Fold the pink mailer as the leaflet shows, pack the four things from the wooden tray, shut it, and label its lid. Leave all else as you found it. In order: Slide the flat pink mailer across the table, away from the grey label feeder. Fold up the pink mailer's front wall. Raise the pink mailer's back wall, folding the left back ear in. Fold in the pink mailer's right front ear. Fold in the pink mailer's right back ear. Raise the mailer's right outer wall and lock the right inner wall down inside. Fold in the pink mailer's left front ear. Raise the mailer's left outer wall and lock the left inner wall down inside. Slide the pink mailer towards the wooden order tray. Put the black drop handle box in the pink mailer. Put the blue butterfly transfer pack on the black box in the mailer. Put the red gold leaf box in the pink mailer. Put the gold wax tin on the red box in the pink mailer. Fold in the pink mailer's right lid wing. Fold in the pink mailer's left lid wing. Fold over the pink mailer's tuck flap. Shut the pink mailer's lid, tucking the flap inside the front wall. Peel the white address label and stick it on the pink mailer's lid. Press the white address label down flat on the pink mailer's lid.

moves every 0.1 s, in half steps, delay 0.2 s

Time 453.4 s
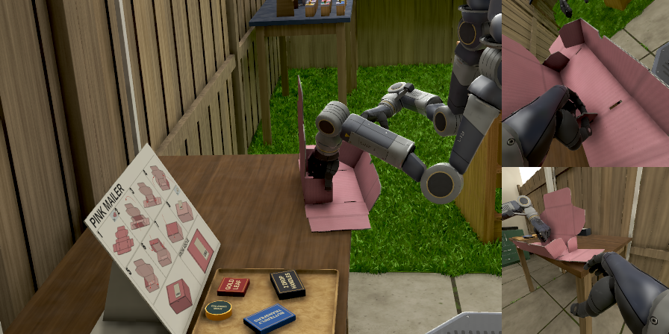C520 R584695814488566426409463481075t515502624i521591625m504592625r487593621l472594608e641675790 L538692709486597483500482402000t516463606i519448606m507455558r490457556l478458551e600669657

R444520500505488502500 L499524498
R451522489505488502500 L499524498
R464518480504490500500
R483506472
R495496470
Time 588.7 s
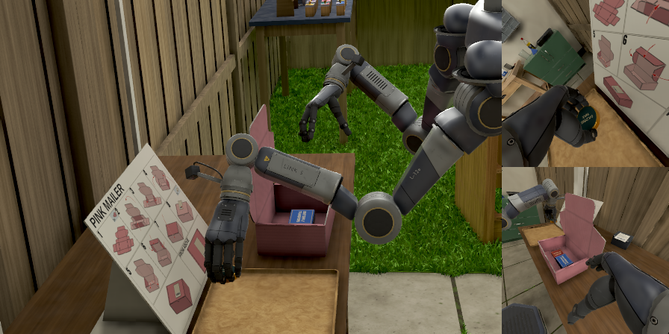C520 R541657726513583446409489460096t515488623i521606624m504607625r487607622l472604602e609668737 L474676585500600500536500593047t515484624i521422625m504422625r488428622l473426609e553659593

R480500508474520493500e506502500 L546482536502532499500
R477500507476518492500 L547488537499532498500
R479500506473518491500 L548492539499534498500
R479498506473520491500 L549494537500534500500
R476498505474520493500 L549496537500532500500
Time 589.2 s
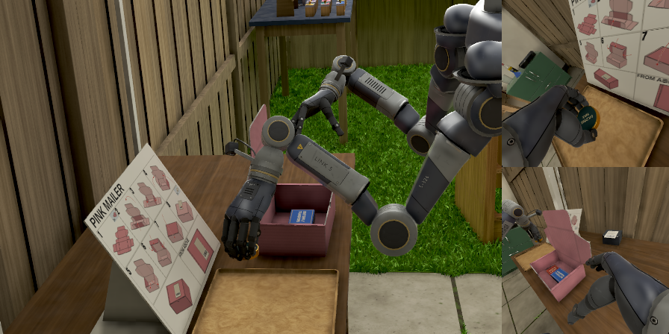C520 R535657728508566425403489480096t515488623i521606624m504607625r487607622l472604602e611668738 L486669594500600500564500577047t515484624i521422625m504422625r488428622l473426609e561665592

R478498504476518492500 L549494537500532500500
R479498506475518491500 L550494539502532499500
R476496505474520493500 L550494539502532499500
R471498498476518494500 L550494539500532500500
R466502490480514493500 L550494539500534500500
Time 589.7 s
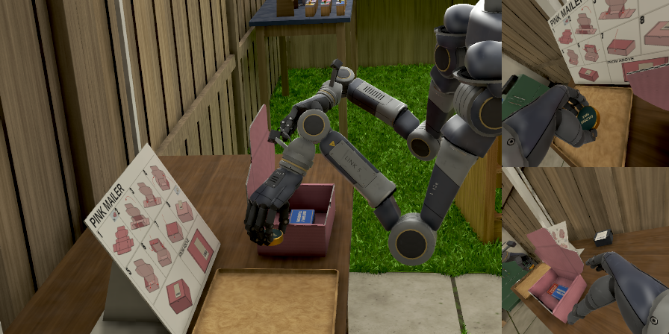C520 R528656729497545411400495500096t515488623i521606624m504607625r487607622l472604602e611670735 L499668605500600500584500554047t515484624i521422625m504422625r488428622l473426609e570671592

R456508470488510496500 L545496543499534498500
R452512448496504500500 L537498550499532498500
R468508440 L527502564502532499500
R489502444 L517506575502532499500
R499498466 L510506586500532500500e486494508
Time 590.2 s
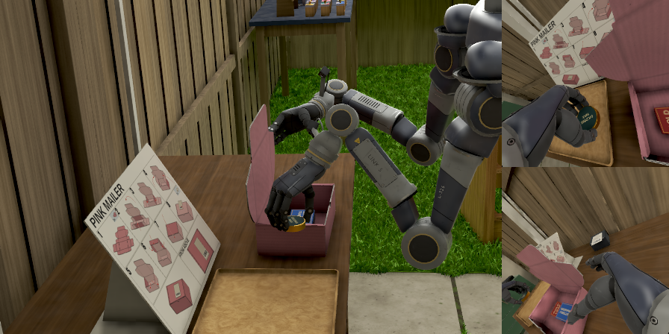C520 R517657723489530405401500512096t515488623i521606624m504607625r487607622l472604602e609672730 L511667617500600499597500525047t515484624i521422625m504422625r488428622l473426609e577674593

R502498488 L504508593500534500500
L502510592502534499500
L502514587502532499500
L503530572501524502500
L504550554501516502500
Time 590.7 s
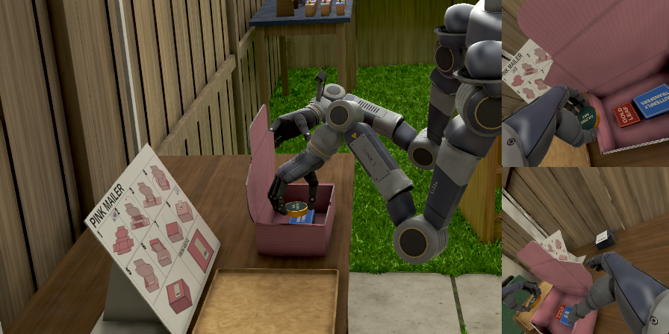C520 R515657716489531406401500512096t515488623i521606624m504607625r487607622l472604602e609673727 L513669641500600500600500493047t515484624i521422625m504422625r488428622l473426609e574673596

L505572535
L505584517502502499500
L504566505
L502538499
L501522497t499488499i499506500m501505499
